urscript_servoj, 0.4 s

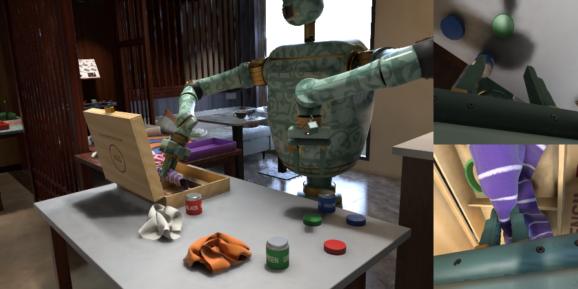R joints 76 59 -96 108 -155 65 -42, 525 -295 60, 50 1 -87, -87 -1 -50, 15. L joints 107 55 -115 132 -123 88 -100, 358 221 144, 1 0 -100, 49 -87 0, 59. Torso joints 333. Base. Camera 1170 835 437, -61 -77 -21, -78 63 -5
servoj([1.3263, 1.0323, -1.6732, 1.8898, -2.7014, 1.1264, -0.7357]) # right
rq_move(220) # right
servoj([1.8760, 0.9583, -2.0088, 2.3026, -2.1443, 1.5335, -1.7380]) # left
rq_move(119) # left
set_torso([0.333])
set_base([0.000, 0.000, 0.0000])

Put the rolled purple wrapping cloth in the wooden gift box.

servoj([1.3167, 1.0700, -1.6803, 1.9634, -2.7297, 1.1643, -0.7109]) # right
rq_move(232) # right
